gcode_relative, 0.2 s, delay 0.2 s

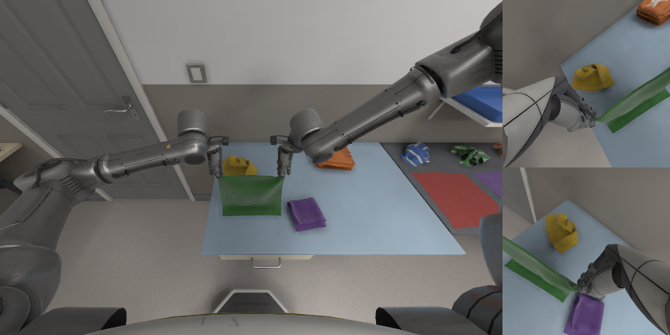R 552 -118 1004, -35 5 -94, 94 5 -34, 0, tips 17 43 136, 25 53 135, 7 54 137, -11 52 132. L 551 128 1004, -34 -5 -94, -94 5 34, 0, tips 17 -40 136, 28 -54 136, 7 -53 135, -11 -51 132. Base. Head 0 48. Camera 134 0 1498, 67 0 -75, 0 -100 0

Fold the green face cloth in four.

T1 G91 G1 X13.0 Y-0.5 Z-14.2
T2 G91 G1 X13.3 Y-0.9 Z-13.6
